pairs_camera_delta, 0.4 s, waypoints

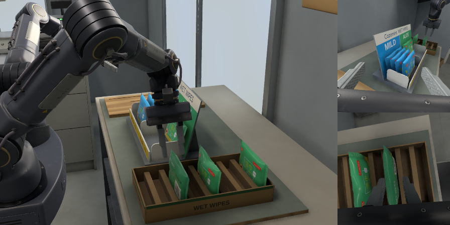R 11 98 980, 14 99 4, -98 14 -16, 33. L -163 -182 1516, 67 45 -60, -74 27 -62, 110. Base. Camera 611, -2 -92 -38

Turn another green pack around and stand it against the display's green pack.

R: position x=+15 y=+28 z=+13 rotation rx=-2.3 ry=-4.9 rz=+5.5 | L: position x=+0 y=+0 z=+0 | base forward=+0 left=+0 turn_left=+0.0
